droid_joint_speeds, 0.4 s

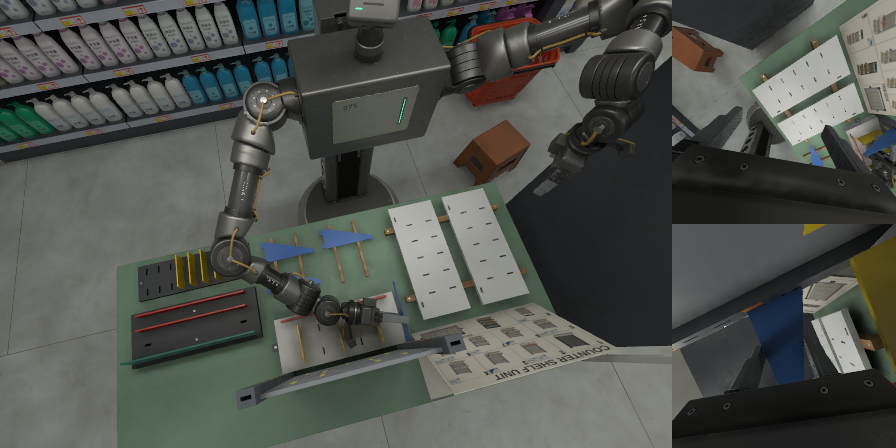R joints 64 32 -103 82 19 20 -10, 618 -26 132, 33 94 -7, -20 0 -98, 54. L joints 158 50 -135 126 -78 38 -161, 381 380 378, 0 0 -100, 71 -70 0, 110. Torso joints 695. Base. Camera 667 -220 1109, -35 8 -93, 23 97 -1

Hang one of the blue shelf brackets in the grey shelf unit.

[-0.07, -0.05, 0.01, -0.11, 0.04, 0.07, -0.04, 0.60, 0.00, 0.00, 0.00, 0.00, 0.00, 0.00, 0.00, 0.00, 0.000, 0.000, 0.000, 0.000]
